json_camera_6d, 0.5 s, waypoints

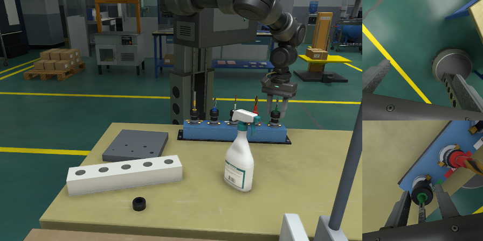R 352 -29 1059, 0 92 39, -76 -26 59, 42. L 763 -483 1288, 0 92 39, -79 24 -57, 110. Base. Camera 503, 0 -92 -39
{"right": {"position": [0.352, -0.029, 1.059], "rotation": [-0.647, 0.298, -0.702, -0.762, -0.258, 0.594], "gripper": 0.042}, "left": {"position": [0.763, -0.483, 1.288], "rotation": [0.614, 0.314, -0.724, -0.789, 0.239, -0.565], "gripper": 0.110}, "base": [0.000, 0.000, 0.000]}

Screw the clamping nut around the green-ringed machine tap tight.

{"right": {"position": [0.353, -0.030, 1.058], "rotation": [0.361, 0.366, -0.858, -0.933, 0.138, -0.333], "gripper": 0.042}, "left": {"position": [0.763, -0.485, 1.288], "rotation": [0.613, 0.313, -0.725, -0.790, 0.239, -0.565], "gripper": 0.110}, "base": [0.000, 0.000, 0.000]}
